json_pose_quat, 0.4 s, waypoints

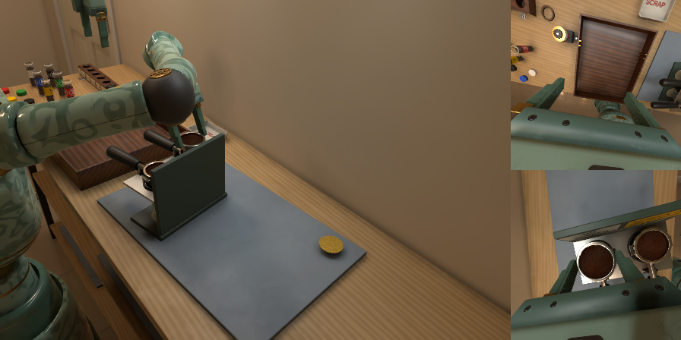R 495 -213 199, 8 -36 -93, -98 -19 -1, 69. L 466 235 337, -1 1 -100, 0 -100 -1, 110. Base. Camera 45 -960 694, 55 61 -56, 76 -65 4
{"right": {"position": [0.495, -0.213, 0.199], "rotation": [0.114, 0.757, -0.627, 0.145], "gripper": 0.069}, "left": {"position": [0.466, 0.235, 0.337], "rotation": [0.004, -1.000, 0.000, 0.003], "gripper": 0.110}, "base": [0.000, 0.000, 0.000]}

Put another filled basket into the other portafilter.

{"right": {"position": [0.495, -0.220, 0.178], "rotation": [0.116, 0.756, -0.627, 0.149], "gripper": 0.055}}
